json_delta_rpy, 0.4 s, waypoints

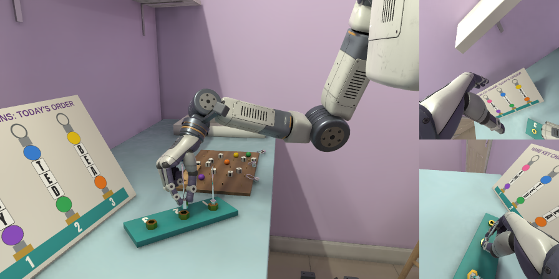R 475 -53 61, -24 25 -94, 73 69 0, 1, tips 16 35 124, 16 58 126, 7 45 66, -10 42 59, -22 41 53. L 625 -19 495, 0 0 -100, -100 0 0, 96, tips 15 12 123, 21 -106 124, 4 -106 125, -13 -107 122, -28 -104 102. Camera 281 565 364, 21 -94 -26, -98 -21 -2

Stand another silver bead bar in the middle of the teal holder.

{"right": {"position": {"x": 3.0, "y": 2.1, "z": -11.7}, "rotation": {"roll": -0.1, "pitch": -0.4, "yaw": -1.0}, "grip": 0.00, "thumb": {"thumb_x": 0.9, "thumb_y": 6.1, "thumb_z": -1.8}, "index": {"index_x": 0.9, "index_y": -6.0, "index_z": -1.9}, "middle": {"middle_x": 0.0, "middle_y": 0.0, "middle_z": 0.1}, "ring": {"ring_x": -0.4, "ring_y": -0.3, "ring_z": -0.6}, "little": {"little_x": 0.3, "little_y": 0.0, "little_z": 0.1}}}
